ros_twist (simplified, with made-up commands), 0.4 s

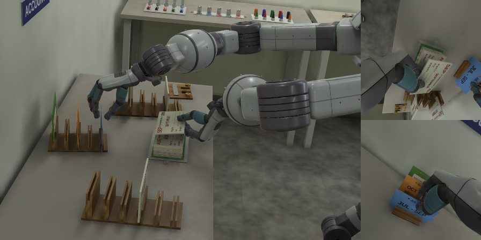R 979 -25 114, 27 6 -96, 95 17 28, 15, tips 22 41 153, 33 76 155, 9 76 154. L 716 -51 97, 79 -59 -16, 15 -7 99, 0, tips 21 -48 153, 29 -67 155, 5 -67 154. Base. Camera 710 1671 907, 1 -91 -42, -100 -5 8

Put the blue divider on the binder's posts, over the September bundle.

right_twist: {linear: {x: 0.000, y: 0.000, z: -0.025}, angular: {x: 0.00, y: 0.00, z: 0.02}}
right_gripper: {position: 0.015}
right_thumb: {thumb_x: 0.000, thumb_y: 0.000, thumb_z: 0.000}
right_index: {index_x: 0.000, index_y: 0.000, index_z: 0.000}
right_middle: {middle_x: 0.000, middle_y: 0.000, middle_z: 0.000}
left_twist: {linear: {x: 0.005, y: -0.006, z: -0.022}, angular: {x: 0.01, y: 0.01, z: -0.01}}
left_gripper: {position: 0.000}
left_thumb: {thumb_x: 0.000, thumb_y: 0.000, thumb_z: 0.000}
left_index: {index_x: -0.001, index_y: 0.003, index_z: -0.003}
left_middle: {middle_x: 0.000, middle_y: 0.000, middle_z: 0.000}
cmd_vel: {linear: {x: 0.000, y: 0.000}, angular: {z: 0.000}}
